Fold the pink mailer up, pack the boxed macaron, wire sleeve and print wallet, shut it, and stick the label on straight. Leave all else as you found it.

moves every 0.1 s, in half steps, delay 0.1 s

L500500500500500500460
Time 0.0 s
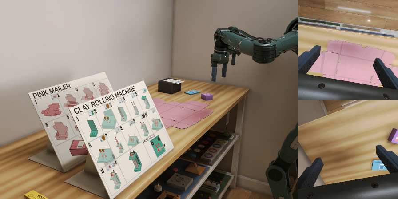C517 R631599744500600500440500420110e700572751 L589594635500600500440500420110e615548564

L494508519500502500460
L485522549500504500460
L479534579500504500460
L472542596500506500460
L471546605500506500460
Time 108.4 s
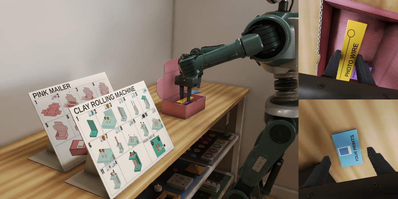C517 R575638746500600500565500424073e642566717 L550632650501600500420500560031e544568575

R496542499500500500497 L502568498500500500500
R498524498 L500542500500500502509
R500512498500500500497 L500520500
L500506500
R500502500500500500497 L500498500
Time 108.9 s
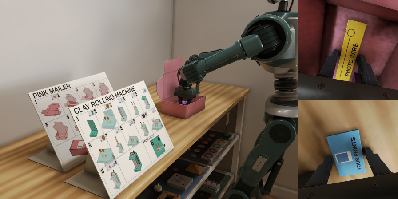C517 R574645746500600500565500424067e639568714 L550643650500600500420500560040e547572576

L500490500
R500502500500500500497 L500464500
R500500500 L498436500
R500500500500500500497 L498408502
L497394495
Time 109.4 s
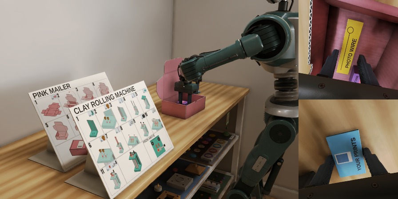C517 R574645746500600500565500424058e639568714 L550631650500600500420500560040e544567575

R500500500500500500497 L479406466
L459430433e465462432
L445450413e467466411
L442460406
L442468406500502498500
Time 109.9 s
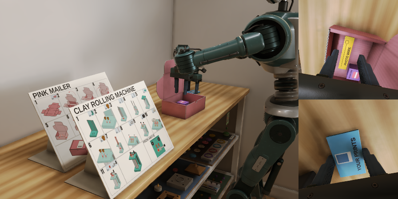C517 R574645746500600500565500424057e639569714 L539612633500600500420500560040e536558558

L441470404
L441474404500500500500
L441474404
L441474404
L443474406
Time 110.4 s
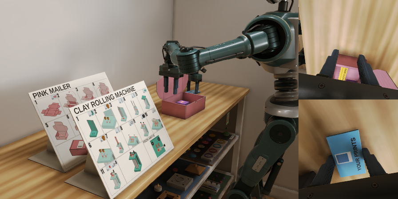C517 R574645746500600500565500424057e639569714 L525606610500600501420500561040e536554538

L455480424
L466484444
L482492471
hold
hold
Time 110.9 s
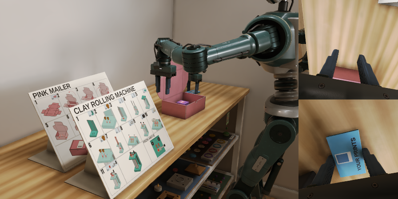C517 R574645746500600500565500424057e639569714 L516601595500600500420500561040e539549523

hold
hold
R500478500
R500456492e520480518
R504444460500498502500e542478526
R512444420500494500500
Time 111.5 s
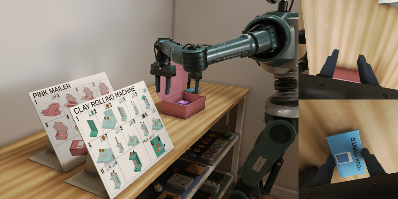C517 R574638742500600500565500424057e644566718 L516601595500600500420500561040e539549523

R514444401500492500500
R513444395500492500500
R511446396500492498500
R509446394498492498500
R505448395498494498500
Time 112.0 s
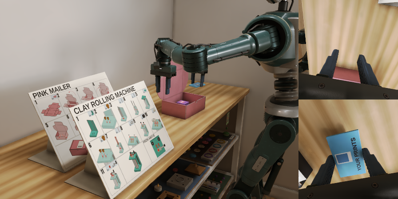C517 R578624718500600501570501429057e652564721 L516602595500600500420500561040e539549523

R500452394498494500500
R492456391500492500500
R483462391500492500500
R469476390498492498500
R455490393498492498500e419512466
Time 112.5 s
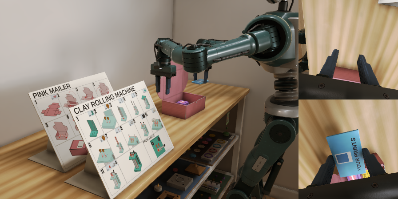C517 R576613690500600501575501433057e647564719 L516601595500600500420500561040e539549523

R443500395500492500500
R438508401500494500500
R435514403498494500500
R432518408500494500500
R430520408
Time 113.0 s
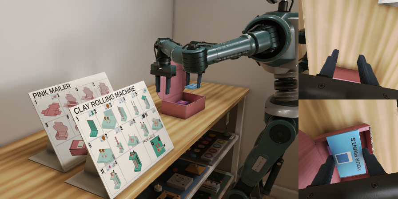C517 R559615661501600501579500439057e620569703 L516601595500600500420500561040e539549523

R431520412
R444518430
R459514449
R479508476
R492502491
